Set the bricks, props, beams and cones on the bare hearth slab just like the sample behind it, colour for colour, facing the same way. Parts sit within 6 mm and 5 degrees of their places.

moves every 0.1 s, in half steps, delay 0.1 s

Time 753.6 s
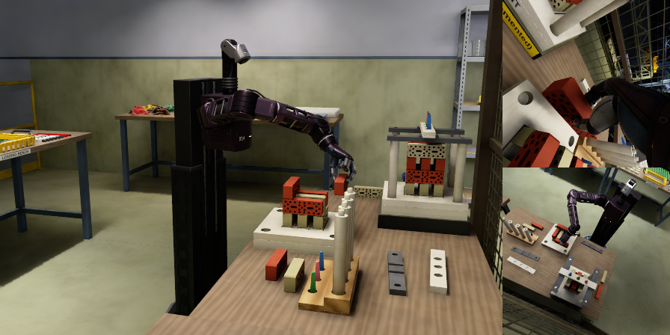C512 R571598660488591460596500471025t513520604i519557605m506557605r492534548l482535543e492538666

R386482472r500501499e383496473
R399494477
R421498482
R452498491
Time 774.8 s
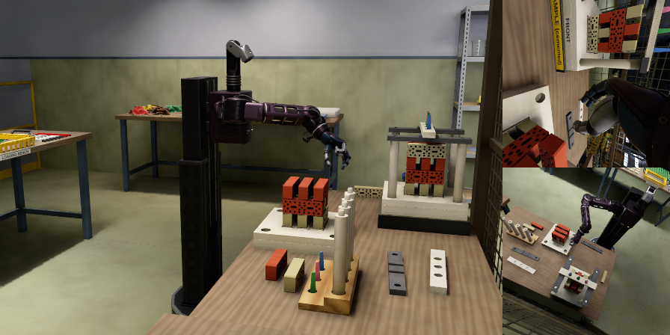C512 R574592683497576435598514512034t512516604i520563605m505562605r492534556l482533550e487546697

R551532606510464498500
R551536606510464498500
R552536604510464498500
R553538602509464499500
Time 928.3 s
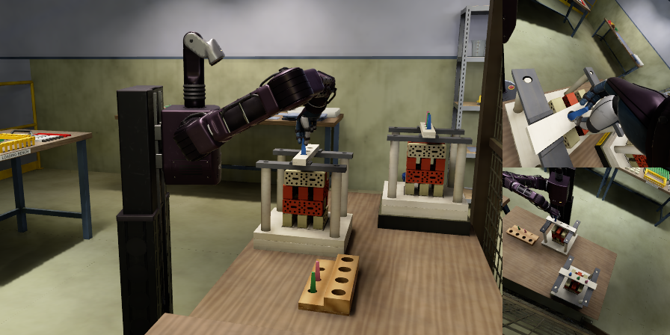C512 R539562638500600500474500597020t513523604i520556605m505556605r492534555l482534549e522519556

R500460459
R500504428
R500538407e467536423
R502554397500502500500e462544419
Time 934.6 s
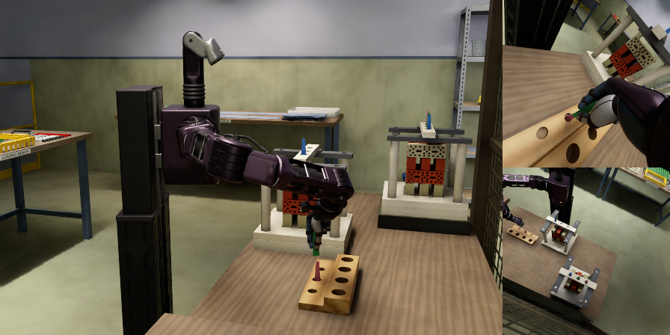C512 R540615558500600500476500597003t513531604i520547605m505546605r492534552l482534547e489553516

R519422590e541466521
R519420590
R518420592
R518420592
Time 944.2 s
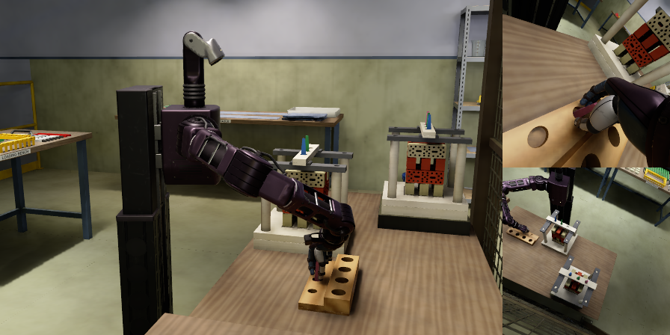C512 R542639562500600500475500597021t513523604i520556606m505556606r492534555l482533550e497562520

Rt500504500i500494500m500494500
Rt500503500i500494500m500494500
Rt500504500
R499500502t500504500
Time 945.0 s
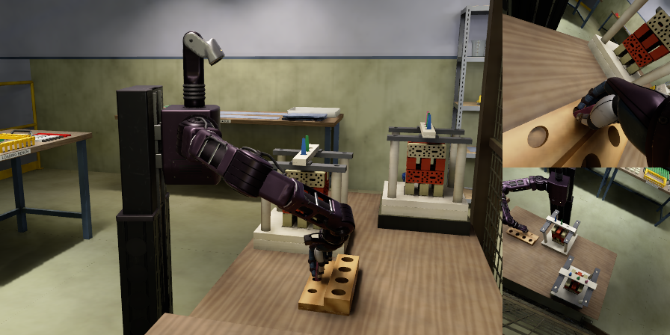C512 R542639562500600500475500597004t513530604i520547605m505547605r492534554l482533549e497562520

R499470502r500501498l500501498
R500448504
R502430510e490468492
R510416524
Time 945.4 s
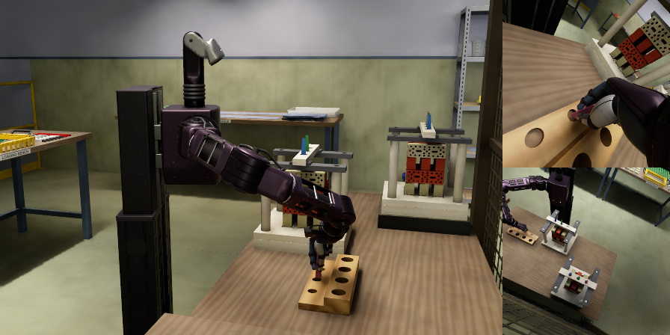C512 R542633562500600500475500597003t512530604i520545605m505545605r492535552l482534547e496561519

R520408541
R528406557
R535406567
R535404571
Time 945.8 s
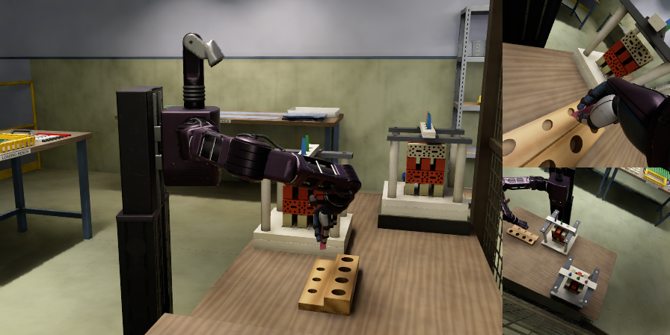C512 R546617568500600500475500597003t512530604i520545605m505545605r492535552l482534547e497554520

R537404572e544460529
R536404569e544456534
R536404569e545454538
R536408569e546454545
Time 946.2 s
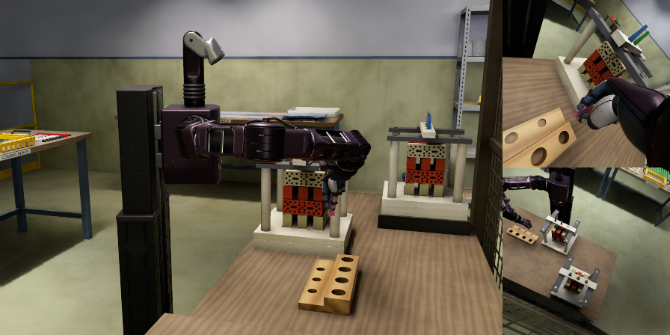C512 R554597583500600500475500597003t512530604i520545605m505545605r492535552l482534547e506547526

R535404571
R535404571
R533404572
R529410575
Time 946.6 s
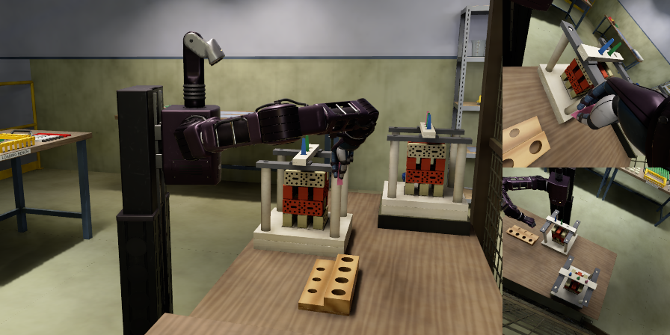C512 R561578596500600500475500597003t512530604i520545605m505545605r492535552l482534547e515538535

R524414584e536452569
R515424593e531452571
R502438605e528456572
R488456612e522468566
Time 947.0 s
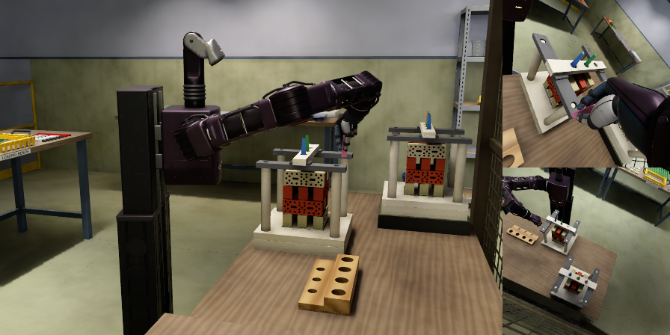C512 R565562613499600500475500597003t512530604i520545605m505545605r492535552l482534547e523529549

R476472616e520474562
R466488618501502498500e518478562
R458502617e513480557
R452510614e512482559
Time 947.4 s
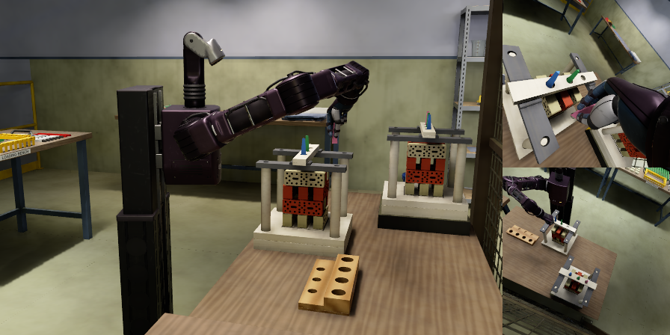C512 R561558635500600499476501597003t512530604i520545605m505545605r492535552l482534547e527523562

R450512614e514486566
R453514613e512490570
R455516609e516504572
R462520590
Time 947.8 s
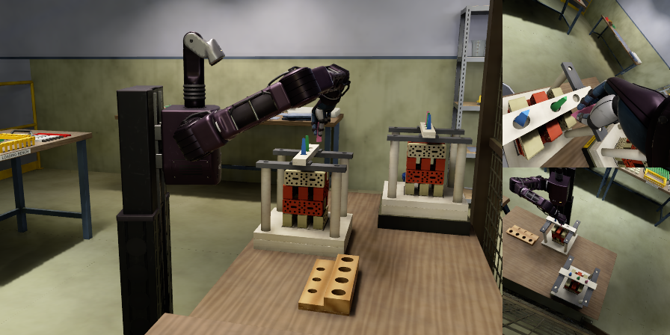C512 R552560657500600499476501597003t512530604i520545605m505545605r492535552l482534547e529520575

R474528558
R486526529
R494516508
hold
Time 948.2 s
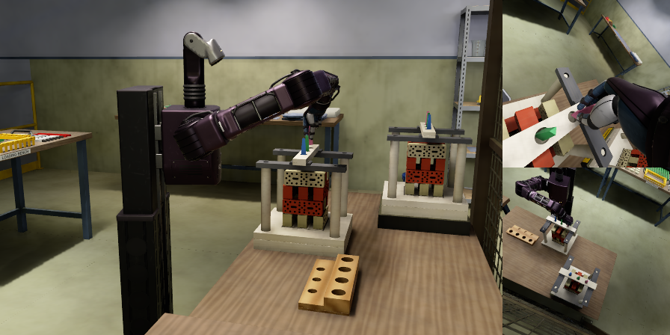C512 R547565667500600499476501597003t512530604i520545605m505545605r492535552l482534547e531522584

hold
hold
hold
R497504501500502500500
R497510501500504500500
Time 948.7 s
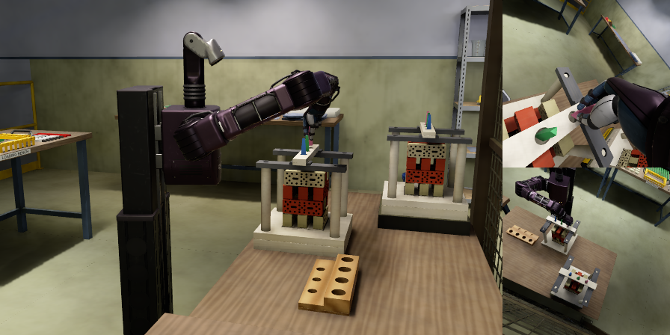C512 R547565667500600500476500597003t512530604i520545605m505545605r492535552l482534547e532522583

R497516501500504500500
R497518501
R497520501
R497522501
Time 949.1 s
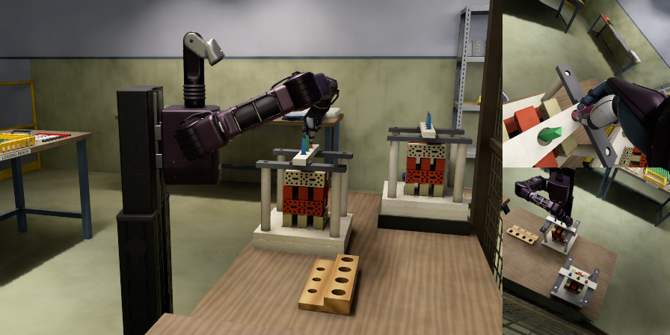C512 R547568667500600500478500598003t512530604i520545605m505545605r492535552l482534547e532523583

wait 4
Rt500501500i500499500
Rt500499500i500501500m500501500
Rt500497500i500503500m500504500
Rt500494500i500506500m500506500
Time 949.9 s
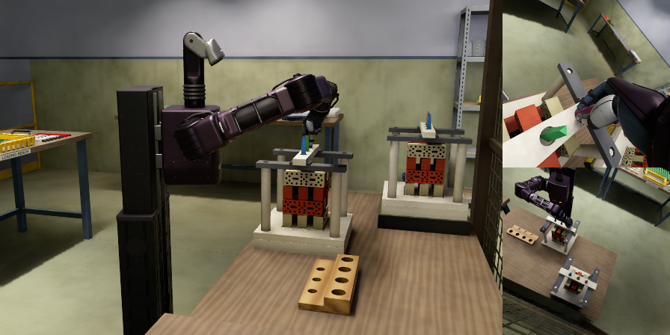C512 R547570667500600500478500598003t512530604i520545605m505545605r492535552l482534547e532524583

Rt500484500i500520499m500519500r500500501l500500501
Rt500487500i500517500m500516500r500499502l500499502
Rm500511500r500499503
Rr500500502l501499502
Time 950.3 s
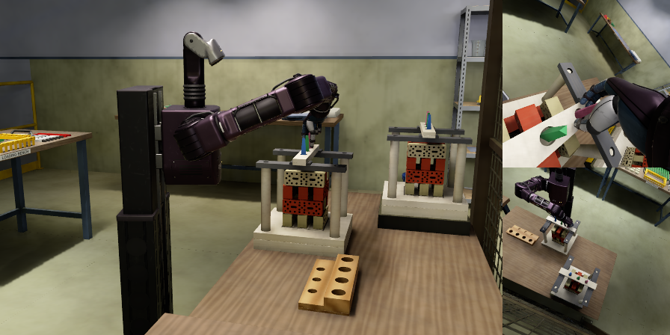C512 R547571667500600500478500598032t512517604i520561605m505561605r492534553l482533548e532524583

Rr500500501
R499496502r500500501
R499478502
R497456501e490478502
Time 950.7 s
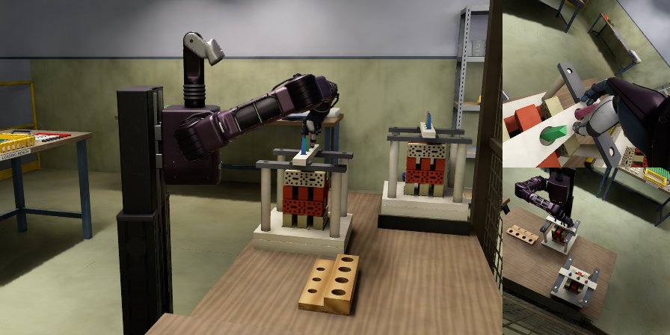C512 R547570667500600500478500598038t512514604i520565605m505565605r492534555l482532550e532524583

R497436503e486468507
R498426504e485468511
R513422505e488476519
R531428509e492484534
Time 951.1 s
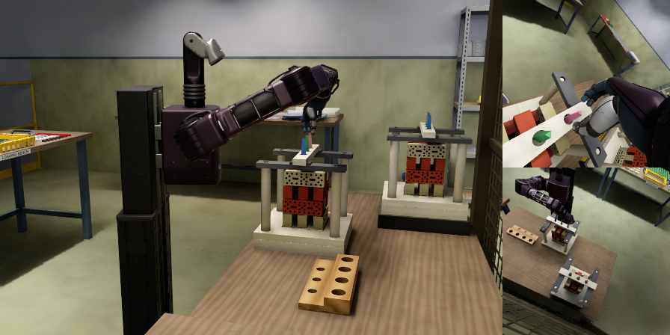C512 R547558667500600500478500598038t512514604i520565605m505565605r492534555l482532550e530519584

R562448517e502502557
R586472523e507520581
R586490523
R565498516
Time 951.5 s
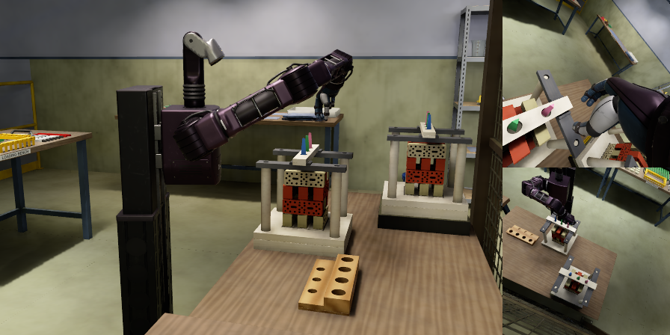C512 R560549670500600500478500598038t512514604i520565605m505565605r492534555l482532550e530519594

R534500508
hold
hold
hold
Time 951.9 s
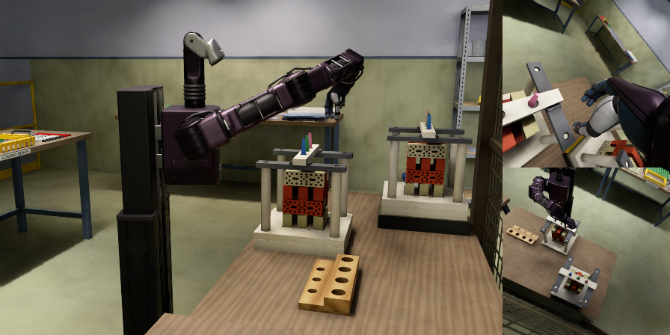C512 R567549671500600500478500597038t512514604i520565605m505565605r492534555l482532550e530523604

hold
hold
hold
R497498501
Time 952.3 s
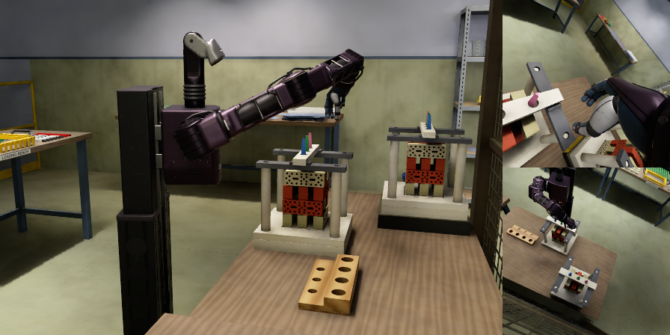C512 R567549671500600500478500598038t512514604i520565605m505565605r492534555l482532550e530523604

hold
hold
hold
hold
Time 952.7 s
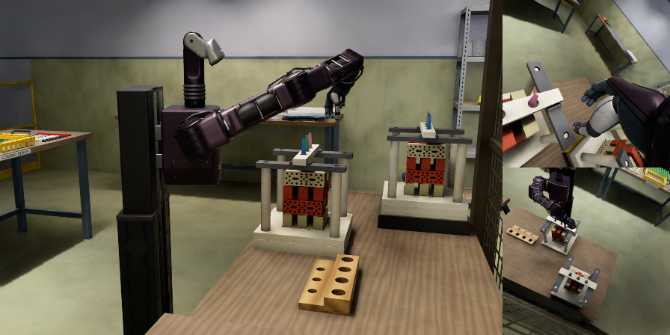C512 R567549671500600500478500598038t512514604i520565605m505565605r492534555l482532550e530523604

done
